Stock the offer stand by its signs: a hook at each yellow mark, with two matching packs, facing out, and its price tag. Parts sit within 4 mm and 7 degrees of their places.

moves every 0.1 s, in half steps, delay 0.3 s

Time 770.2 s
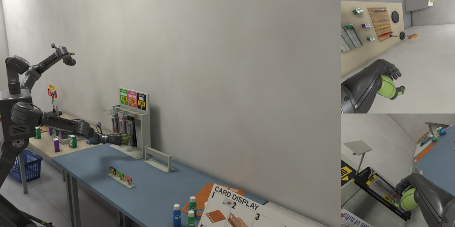C515 R426675775579502561561493421016t515530624i521562626m504561626r487555622l473557609e368641702 L311555884532486594549418471028t515475624i521432625m504432625r487431621l473430610e250580840

hold
hold
hold
hold
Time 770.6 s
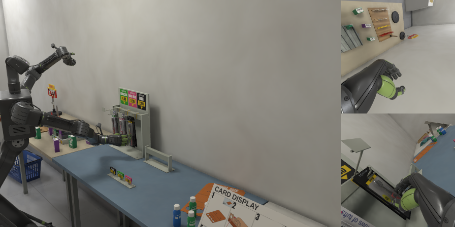C515 R426676775579502561561493421016t515530624i521562626m504561626r487555622l473557609e367642702 L311555884532486594549418471028t515475624i521432625m504432625r487431621l473430610e250580840

hold
R501498497
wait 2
R498498496
hold
Rt500502500i500499500m500500499
Rt499500500i500499500m500499500
Rt500498500i500502500m500502500r500502500l500502500
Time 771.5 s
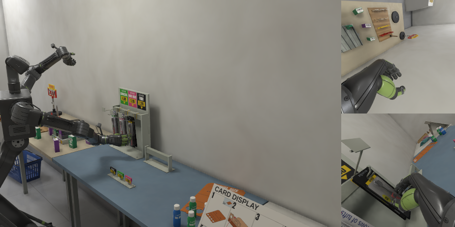C515 R426676775579502561561493421016t515530624i521562626m504561626r487555622l473557609e367642702 L311555884532486594549418471028t515475624i521432625m504432625r487431621l473430610e250580840

Rt500496500i500504500m500505501r500505500l500505500
Rt500494500i500508500m500508500r501508499l501509500
Rt500497500i500506500r500512500l500508500
Ri500503499m500503499r500509500l500508500
hold
